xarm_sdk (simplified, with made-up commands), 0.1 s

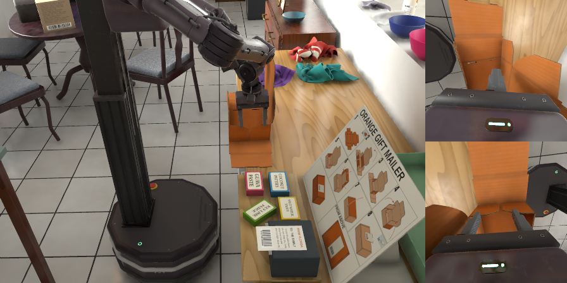R 403 -121 822, 4 0 -100, -100 0 -4, 72. L 383 128 867, 42 -9 -90, 90 -6 43, 0. Base. Camera 313 -1296 1560, -4 82 -57, 100 2 -4
right.set_servo_cartesian([402.5, -120.6, 821.6, -177.5, 0.2, -89.9])
right.set_gripper_position(553)
left.set_servo_cartesian([383.4, 128.0, 866.5, 154.4, 3.3, 84.4])
left.set_gripper_position(0)
base.move(0.0, 0.0, 0.0)

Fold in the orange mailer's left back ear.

right.set_servo_cartesian([399.0, -120.8, 813.3, -178.1, 0.3, -89.8])
right.set_gripper_position(560)
left.set_servo_cartesian([396.7, 148.4, 864.6, 158.3, 14.8, 105.9])
base.move(-0.1, 0.1, 0.0)
